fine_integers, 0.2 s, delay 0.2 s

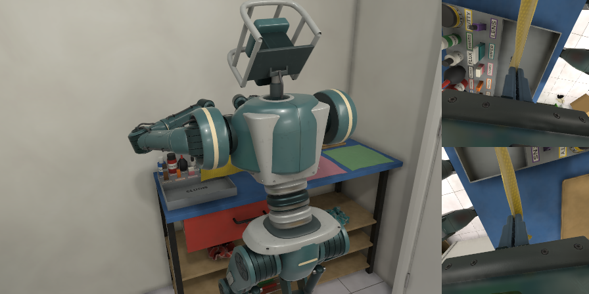R 420 -41 169, -1 1 -100, 100 -1 -1, 2. L 423 110 170, -1 0 -100, -100 2 1, 2. Base. Camera -748 424 685, 88 -28 -37, -32 -94 -6
42037,-4132,16866,-22281,-22015,20,214,42344,11013,16974,21945,-22399,-135,204,0,0,0

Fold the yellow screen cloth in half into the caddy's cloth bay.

42321,-3172,16966,-22292,-22011,32,0,42535,11937,16975,21950,-22402,-143,0,-3,3,0
